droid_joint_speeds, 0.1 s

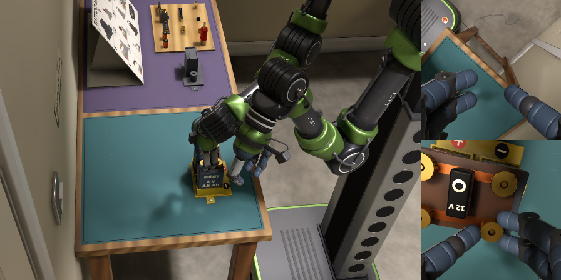R joints -44 23 67 -37 -106 -69, 484 78 128, 0 0 -100, -31 95 0, 14, tips 0 -17 144, 12 14 146, -12 13 145. L joints 15 11 139 -17 -112 -167, 441 350 412, 0 0 -100, 77 64 0, 25, tips 0 21 145, 12 -21 147, -12 -20 147. Torso joints 829. Base. Camera 677 1080 1365, -14 -65 -75, -99 14 6

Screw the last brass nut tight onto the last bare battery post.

[0.02, -0.43, 0.62, 0.08, 1.23, -1.77, 0.87, 0.000, 0.000, 0.000, 0.000, 0.000, 0.000, 0.000, 0.000, 0.000, 0.00, 0.00, -0.01, 0.00, 0.00, 0.00, 0.81, 0.000, 0.000, 0.000, 0.000, 0.000, 0.000, 0.000, 0.000, 0.000, 0.000, 0.000, 0.000, 0.00]
